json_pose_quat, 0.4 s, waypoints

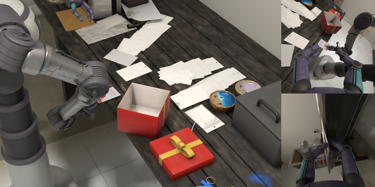R 273 -46 1, 91 37 -17, -16 -6 -99, 0, tips 0 -5 95, 8 5 97, -8 5 96. L 308 96 235, 14 -80 -59, -85 -40 34, 34, tips 0 23 96, 8 -22 97, -8 -22 97. Camera -93 -1057 915, 36 68 -64, 89 -47 0
{"right": {"position": [0.273, -0.046, 0.001], "rotation": [0.534, -0.634, 0.428, -0.360], "gripper": 0.000, "thumb": [0.000, -0.005, 0.095], "index": [0.008, 0.005, 0.097], "middle": [-0.008, 0.005, 0.096]}, "left": {"position": [0.308, 0.096, 0.235], "rotation": [0.360, 0.790, -0.413, 0.276], "gripper": 0.034, "thumb": [0.000, 0.023, 0.096], "index": [0.008, -0.022, 0.097], "middle": [-0.008, -0.022, 0.097]}}

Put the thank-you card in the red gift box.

{"right": {"position": [0.279, -0.046, 0.097], "rotation": [0.394, -0.728, 0.494, -0.264], "index": [0.008, 0.004, 0.096]}, "left": {"index": [0.008, -0.023, 0.097], "middle": [-0.008, -0.023, 0.097]}}
